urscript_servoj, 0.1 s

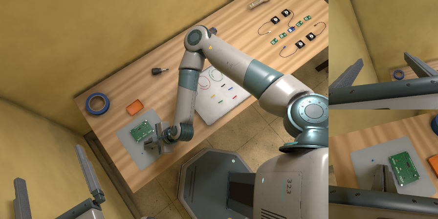R joints 66 45 -107 130 -159 71 84, 517 -157 21, 52 16 -84, 29 -96 0, 4. L joints 56 -11 -1 115 37 -105 169, 687 -16 508, 61 -72 -32, -77 -64 -1, 128. Torso joints 760. Camera 449 -44 997, 2 -29 -96, -99 -16 3
servoj([1.1548, 0.7898, -1.8631, 2.2709, -2.7804, 1.2317, 1.4728]) # right
rq_move(247) # right
servoj([0.9780, -0.1964, -0.0150, 2.0026, 0.6372, -1.8337, 2.9489]) # left
rq_move(0) # left
set_torso([0.760])

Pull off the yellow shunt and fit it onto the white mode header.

servoj([1.1544, 0.7889, -1.8628, 2.2715, -2.7800, 1.2326, 1.4734]) # right
rq_move(246) # right
